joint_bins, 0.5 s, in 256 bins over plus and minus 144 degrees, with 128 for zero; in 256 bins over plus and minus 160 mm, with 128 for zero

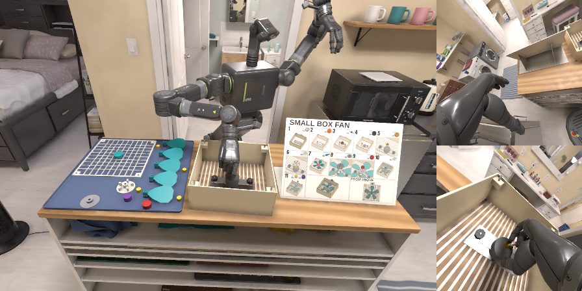R joints 92 65 -86 109 56 -79 71, 519 -339 61, 0 0 -100, 91 -41 0, 9, tips 18 29 107, 18 63 109, 6 44 66, -10 41 59, -22 41 54. L joints 17 136 47 105 133 -92 43, 261 239 442, 0 0 -100, -100 0 0, 96, tips 15 12 123, 21 -106 124, 4 -106 125, -13 -107 122, -28 -104 102. Torso joints 272. Base. Camera 1128 -680 640, -76 35 -55, 40 92 3

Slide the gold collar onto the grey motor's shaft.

127 128 128 128 127 129 129 0 127 129 128 129 127 127 128 128 127 128 129 127 128 128 127 128 128 128 128 128 128 128 255 128 128 128 128 128 128 128 128 128 128 128 128 128 128 128 128 128 128 128
